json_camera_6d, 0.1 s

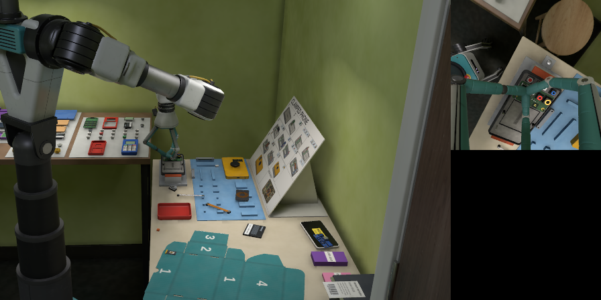R -213 45 2040, -4 91 41, 99 -1 11, 0, tips 0 -4 165, 4 3 166, -5 3 166. Base. Camera 1677, 4 -92 -39
{"arm": {"position": [-0.213, 0.045, 2.040], "rotation": [-0.106, -0.407, 0.907, 0.994, -0.011, 0.112], "gripper": 0.000, "thumb": [0.000, -0.004, 0.165], "index": [0.004, 0.003, 0.166], "middle": [-0.005, 0.003, 0.166]}, "base": [0.000, 0.000, 0.000]}

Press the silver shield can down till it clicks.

{"arm": {"position": [-0.214, 0.058, 2.044], "rotation": [-0.107, -0.401, 0.910, 0.994, -0.011, 0.113], "gripper": 0.037, "thumb": [0.000, 0.019, 0.147], "index": [-0.025, -0.014, 0.141], "middle": [0.026, -0.014, 0.142]}, "base": [0.000, 0.000, 0.000]}
